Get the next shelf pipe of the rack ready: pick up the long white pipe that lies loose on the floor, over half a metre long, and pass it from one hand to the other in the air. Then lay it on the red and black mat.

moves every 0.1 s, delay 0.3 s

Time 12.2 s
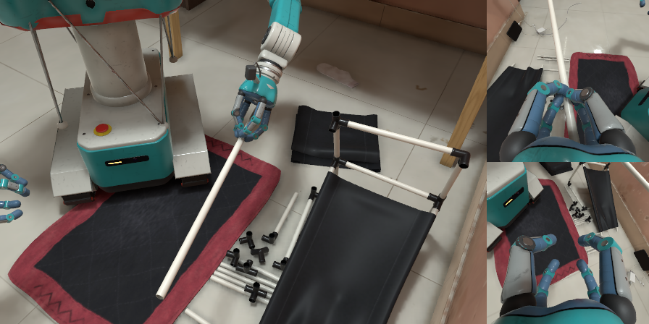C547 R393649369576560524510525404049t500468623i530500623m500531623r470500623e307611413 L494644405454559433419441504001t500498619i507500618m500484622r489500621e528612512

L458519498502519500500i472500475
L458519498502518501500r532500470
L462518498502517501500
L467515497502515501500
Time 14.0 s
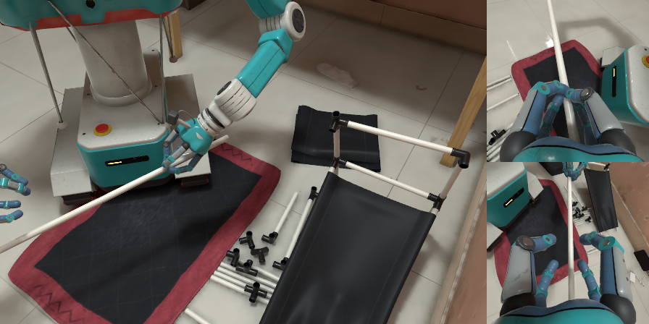C547 R393648369576560524510525404050t500468623i532500623m500531623r468500623e307611413 L457663404426561473434438542001t500498619i507500618m500483622r489500621e525622485

R510511499501499498500
R518518500502499497500
R524522501502499497500t500504500i496500500m500497500r504500500
R525522503t500508498i489500497m500488497r511500497
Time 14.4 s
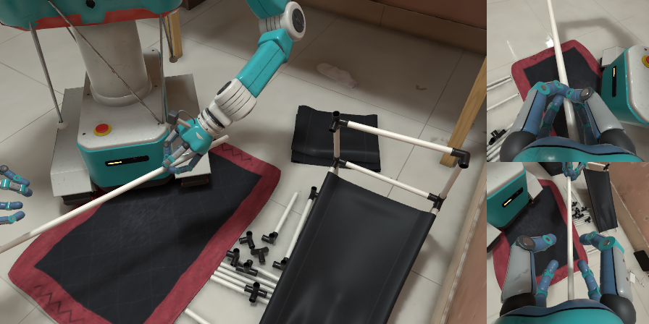C547 R395651369577559525511526404050t500468623i532500623m500531623r468500623e310613413 L457663404426561473434438542001t500498619i507500618m500483622r489500621e525622485

R521517505t500503500i497500500m500497500r503500500
R517512505t500509497i487500496m500487496r513500496
R514509505t500499501i503500501m500503501r497500501
R510506505i503500501r497500501
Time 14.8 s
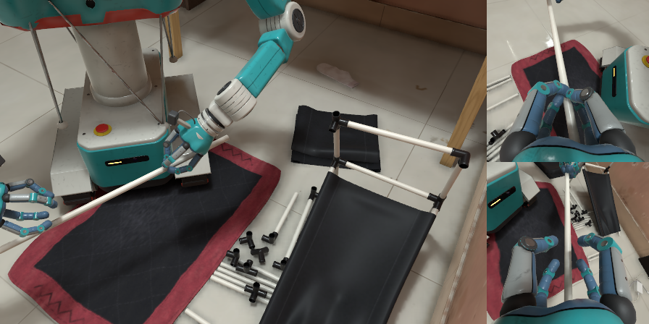C547 R405660370578556527513528405038t500474622i525500622m500525622r475500622e319617412 L457663404426561473434438542001t500498619i507500618m500483622r489500621e525622485

R507504504
hold
R501499501
Rt500505500i497500500m500496500r504500500
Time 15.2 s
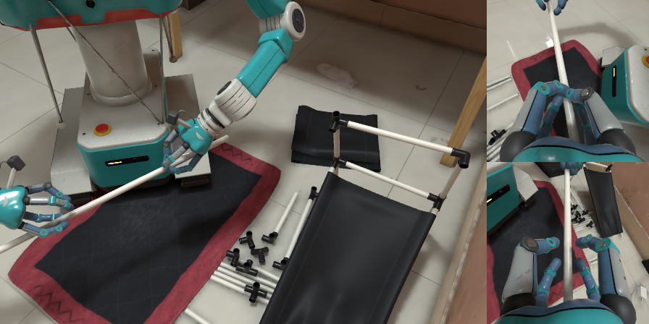C547 R410664372578556527513528405040t500473623i526500623m500526623r474500623e323619412 L457663404426561473434438542001t500498619i507500618m500483622r489500621e525622485

Ri496500500
Rt500505500i496500500m500495500r504500500
Rt500505500i496500500m500495500r504500500
Rt500505500i496500500m500495500r504500500
Rt500505500i496500500m500495500r504500500
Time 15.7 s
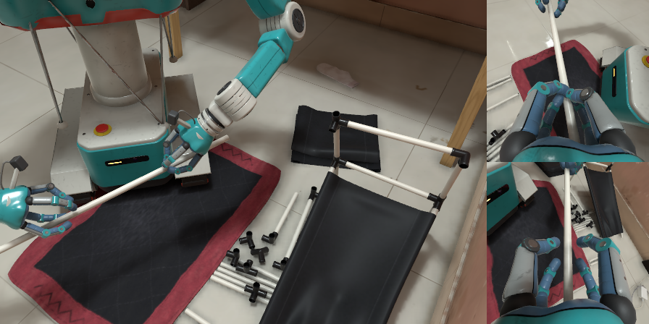C547 R411664372578556527513527405034t500477623i525500623m500524623r476500623e323619412 L457663404426561473434438542001t500498619i507500618m500483622r489500621e525622485

Rt500505500i495500500m500495500r505500500
Rt500505500i495500500m500495500r505500500
Rt500505500i495500500m500495500r505500500
Rt500505500i495500500m500495500r505500500
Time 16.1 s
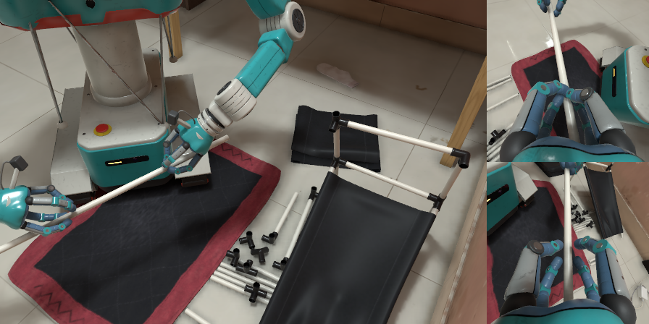C547 R411664372578556527513528405023t500483623i521500623m500519623r480500623e323619412 L457663404426561473434438542001t500498619i507500618m500483622r489500621e525622485

Rt500505500i495500500m500500499r499500500
Rt500505500i495500500m500501499
Rt500505500i495500500r499500499
Rt500505500i495500500
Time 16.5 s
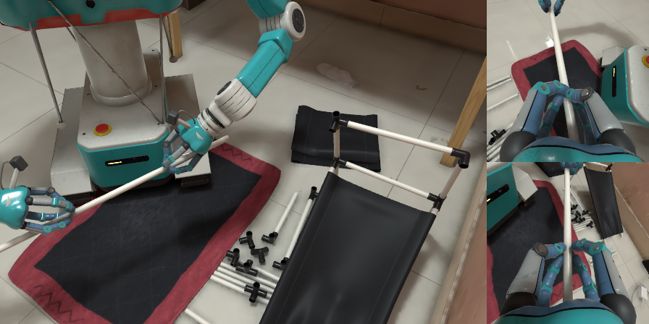C547 R410664372578556527512528405014t500489623i515500623m500516624r483500624e323619412 L457663404426561473434438542001t500498619i507500618m500483622r489500621e525622485

Ri495500500
Rt500500499i494500500
Ri494500499
Rt500506497i492500496m500493497r506500498
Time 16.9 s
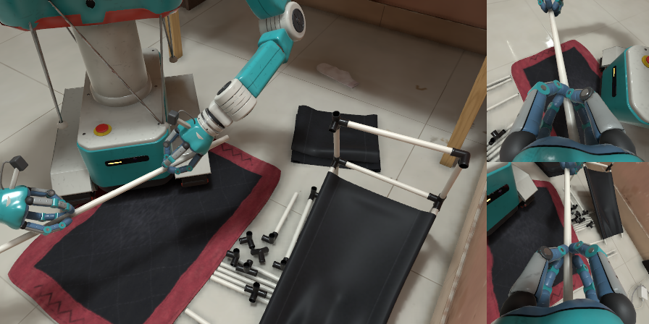C547 R411664372578556527513528405011t500494624i510500624m500518623r482500623e323619412 L457663404426561473434438542001t500498619i507500618m500483622r489500621e525622485

Rt500515492i482500487m500482491r518500491
Rt500521487i475500480m500474484r525500485
Rt500522485i472500477m500472481r527500482
Rt500522483i471500475m500471479r527500481
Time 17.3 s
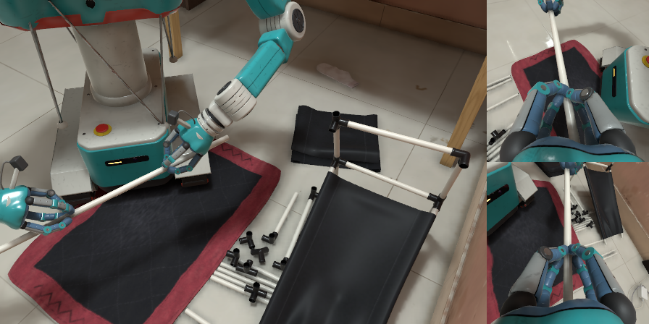C547 R411664372578556527513528405008t500495623i507500623m500516623r484500622e323619412 L457663404426561473434438542001t500498619i507500618m500483622r489500621e525622485

Rt500522483i471500475m500470479r527500481
hold
Rt500521484i472500476m500472480r526500482
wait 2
Lt500492495i489500494m500516492r513500492
Lt500501500i499500500m500501500r501500500
Lt500502500i501500500m500499500r498500500
Lt500503500i502500500m500498500r497500500
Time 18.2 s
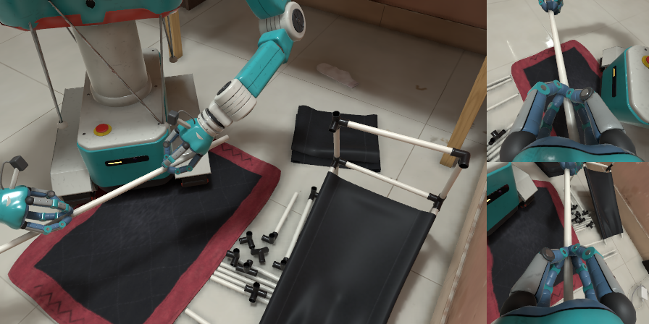C547 R411664372578556527513528405004t500497622i506500622m500514622r486500621e323619412 L457663404426561473434438542001t500498619i508500619m500483622r489500621e525622485

Lt500503499i502500499m500497499r496500499
Lt500512501i508500501m500493499r491500500
Rm501472480r526501482 Lt500518502i514500503m500488500r487500501
Rm501472480r526501482 Lt500519503i512500503m500492501r490500502
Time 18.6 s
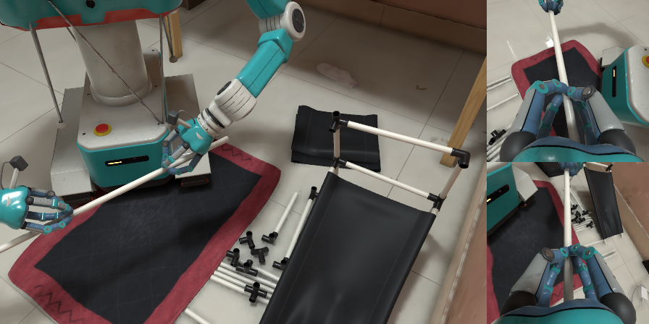C547 R411664372578556527513528405004t500497622i506500622m500514622r486500621e323619412 L457663404426561473434438542008t500502620i511500619m500480623r486500621e525622485

Ri470500475m501471479r526501482 Lt500513502i507500503m500497501r496500502
Rm501471479r526501482 Li503500502m500503501r499500501
Rm501471479r526501482 L501495500t500510500i509500501m500496500r493500500
Rm501471479r526501482 L504488501t500517500i517500500m500487500r485500500
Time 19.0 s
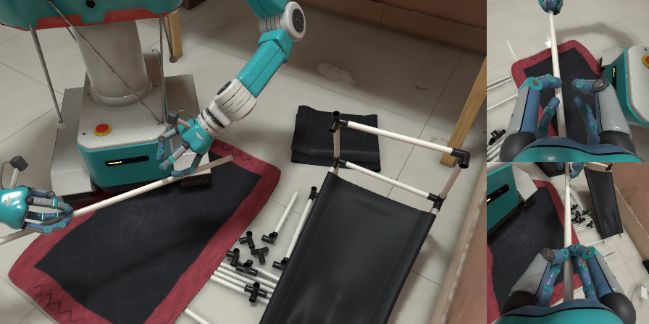C547 R411664372578557527513527405003t500498621i506500623m500514622r486500621e323619412 L457663404426561473434438542037t500522623i523500622m500471623r475500623e525622485

R500502502m501471479r526501482 L507479503t500522500i522500500m500481500r479500500
R499507505501500499500m501471479r526501482 L511472505t500516500
R498515509502501499500m501471479r526501482 L514468506
R498523514502503500500m501471479r526501482 L516465507
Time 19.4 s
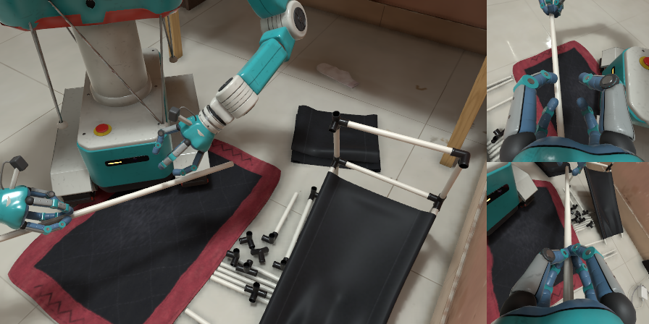C547 R411664372578557526512527405003t500498621i506500623m500514622r486500621e323619412 L458658404426561473434438542062t500538623i537500623m500463623r464500623e527621485

R496530520503504500500m501471479r526501482 L517466507
R495536526504504500500m501471479r526501482 L516470506
R494539529505505500500m501471479r526501482 L513477505
R494539531505506500500m501471479r526501482 L509484504
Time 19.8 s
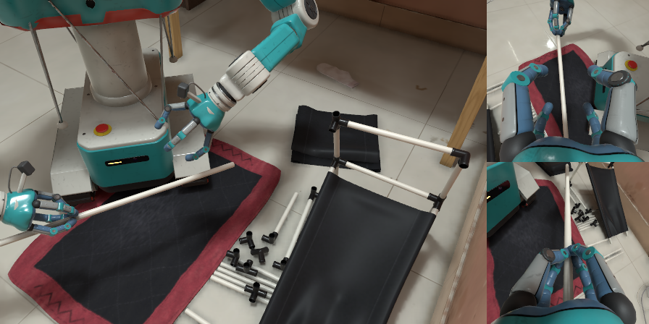C547 R410674378579555526509531405003t500498621i506500623m500514622r486500621e324623418 L465644407426561473434438542079t500546623i546500623m500454623r454500623e535615488

R494538533505506500500m501471479r526501482 L505490502
R494537535506506500500m501471479r526501482 L502495501
R493534534506506500500m501471479r526501482
R493529532505506500500m501471479r526501482
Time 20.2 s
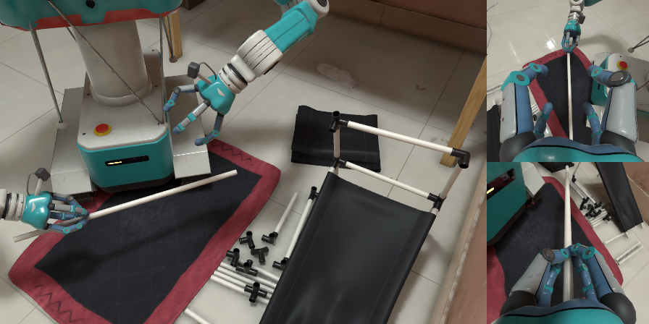C547 R407692391582553524502538408003t500498621i506500623m500514622r486500621e326627429 L469637409426561473434438542079t500546623i546500623m500454623r454500623e539611489

R494523527504505500500m501471479r526502482
R496517521503504500500m501471479r526502482
R498509513502503500500m502471479r526502482
R499503506m502471479r526502482
